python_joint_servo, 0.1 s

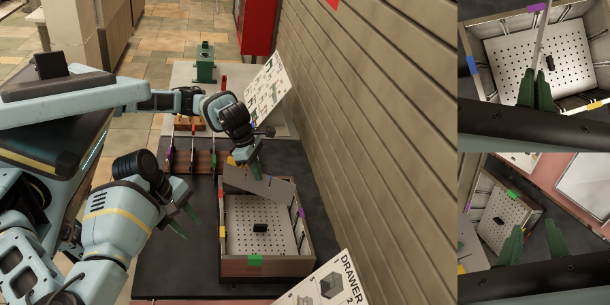R joints 120 48 -76 136 -104 95 125, 428 -167 292, 53 5 -84, -52 -76 -38, 33. L joints 99 30 -63 97 -118 89 39, 599 115 228, 44 -16 -88, -35 -94 0, 3. Torso joints 447. Base. Camera 505 -709 938, -1 79 -61, 100 6 7
right.servo_j([2.098, 0.837, -1.323, 2.377, -1.807, 1.667, 2.190])
right.gripper.move(0.033)
left.servo_j([1.722, 0.516, -1.108, 1.691, -2.063, 1.559, 0.679])
left.gripper.move(0.003)
torso.move(0.447)
base.move(0.000, 0.000, 0.000)

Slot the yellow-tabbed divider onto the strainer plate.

right.servo_j([2.098, 0.838, -1.323, 2.378, -1.807, 1.666, 2.190])
left.servo_j([1.753, 0.364, -1.146, 1.592, -2.153, 1.611, 0.876])
left.gripper.move(0.000)
